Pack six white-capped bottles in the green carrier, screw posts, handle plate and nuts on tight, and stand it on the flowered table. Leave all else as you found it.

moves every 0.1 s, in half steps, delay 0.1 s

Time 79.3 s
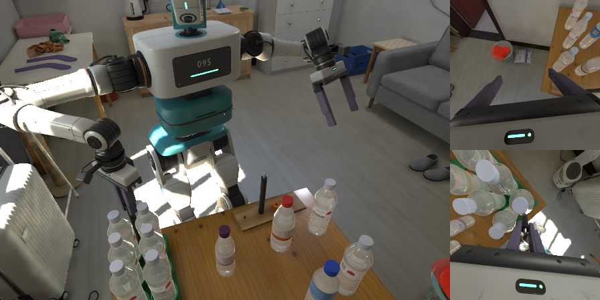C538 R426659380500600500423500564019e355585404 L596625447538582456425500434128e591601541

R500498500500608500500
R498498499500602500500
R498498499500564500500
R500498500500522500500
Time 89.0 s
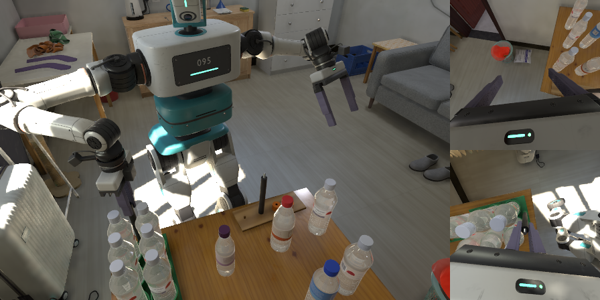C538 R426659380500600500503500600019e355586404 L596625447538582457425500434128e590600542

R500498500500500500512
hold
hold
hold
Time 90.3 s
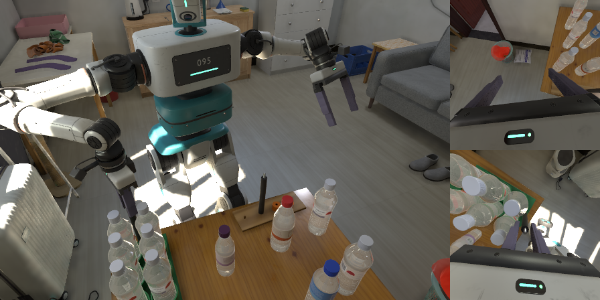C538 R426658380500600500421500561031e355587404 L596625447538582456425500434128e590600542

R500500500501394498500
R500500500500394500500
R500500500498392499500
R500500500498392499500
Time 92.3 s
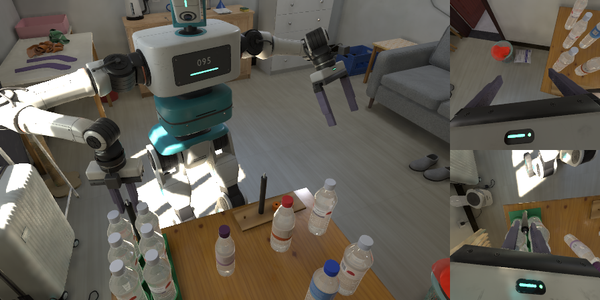C538 R426658380501600500598499518031e355587404 L596625447538582456425500434128e590600542

R500500500500392500500
R500500500500416500500
R500500500500460500500
hold
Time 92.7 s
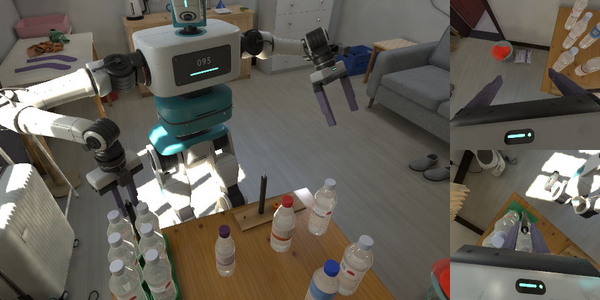C538 R426658380500600501560499580031e355587404 L596625447538582456425500434128e590600542

hold
R500500500500502500469
hold
hold
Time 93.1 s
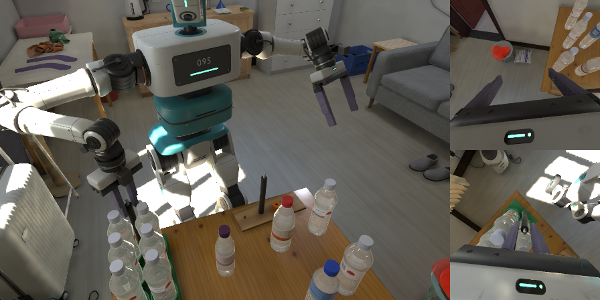C538 R426658380500600501557499582031e355587404 L596625447538582456425500434128e590600542

hold
hold
hold
R500500500500506500500
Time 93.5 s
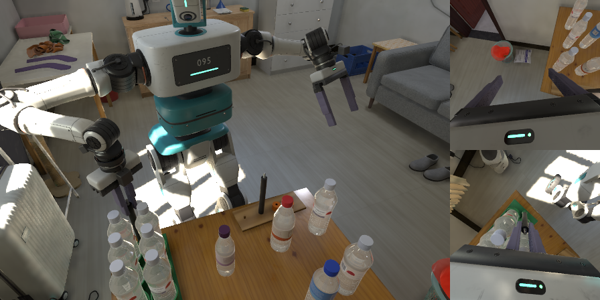C538 R426658380500600500557499582019e355587404 L596625447538582456425500434128e590600542

R500500500500544500500
R500500500500586500500
R500500500500604500500
R500500500500606500500
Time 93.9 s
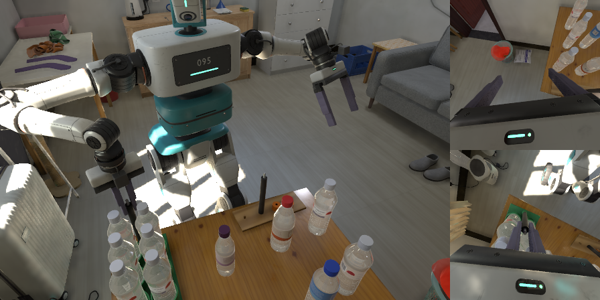C538 R426659380501600500591499541019e355587404 L596625447538582456425500434128e590600542

R500500500500608500500
R500500500502608501500
R500500500502606501500
R500500500502606501500
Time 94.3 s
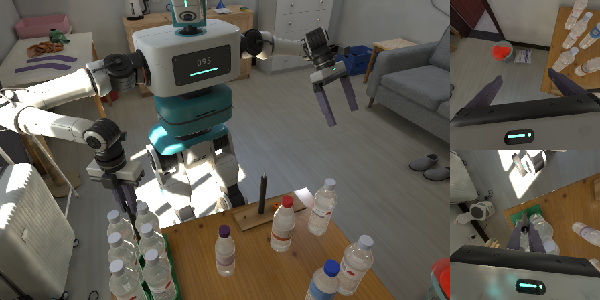C538 R426659380500600500596500472019e355587404 L596625447538582456425500434128e590600542

R498500499502608501500
R498500499500608500500
R500498500500608500500
R500498500502608501500
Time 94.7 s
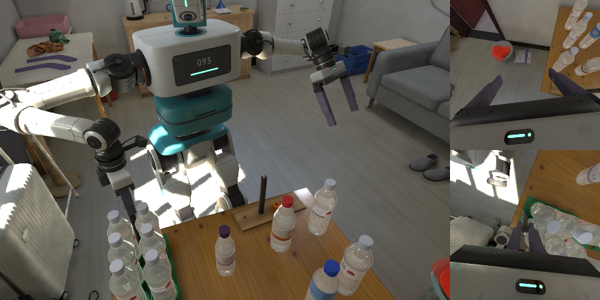C538 R426659380500600500545500411019e355587404 L596625447538582456425500434128e590600542

R500498500502608501500
R497498501500606500500
R497498501500606500500
R499498502502608501500
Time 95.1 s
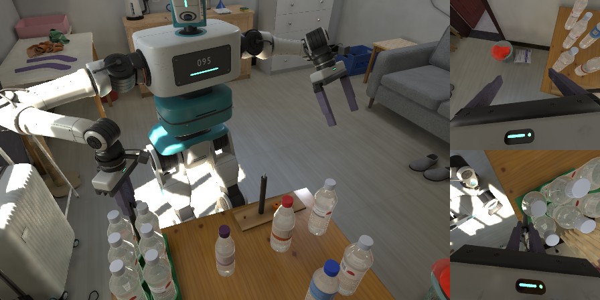C538 R426659380500600500467500406019e355588404 L596625447538582457425500434128e590600542

R499498502502608501500
R499498502502608501500
R499498502502608501500
R499498502502606501500
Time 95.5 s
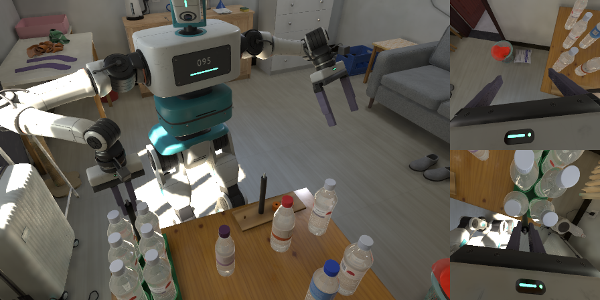C538 R426659380500600500408500460019e355588404 L596625447538582456425500434128e590600542

R499498502502606501500
R499498502501602498500
R500498500500564500500
R500498500500524500500
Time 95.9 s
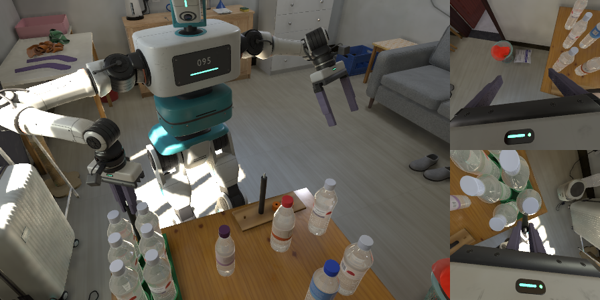C538 R426659380500600500406500534019e355588404 L596625447538582456425500434128e590600542

R498498499500506500500
hold
R498498499500510500500
R498498499500548500500
